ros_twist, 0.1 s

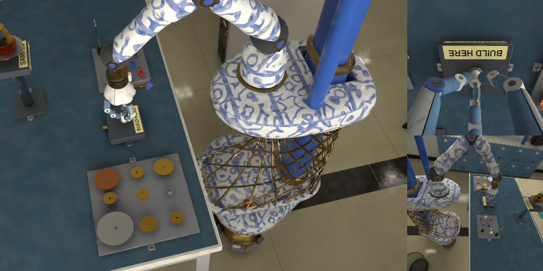R 510 15 861, 1 0 -100, 49 87 1, 13, tips 0 -14 146, 12 7 146, -13 7 147. Base. Camera 525 939 2028, -17 -55 -82, -97 25 3

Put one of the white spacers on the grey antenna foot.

twist: {linear: {x: 0.000, y: 0.000, z: 0.000}, angular: {x: 0.00, y: 0.00, z: 0.00}}
gripper: {position: 0.014}
thumb: {thumb_x: 0.000, thumb_y: -0.022, thumb_z: 0.010}
index: {index_x: 0.031, index_y: 0.015, index_z: 0.011}
middle: {middle_x: -0.032, middle_y: 0.015, middle_z: 0.010}
cmd_vel: {linear: {x: 0.000, y: 0.000}, angular: {z: 0.00}}
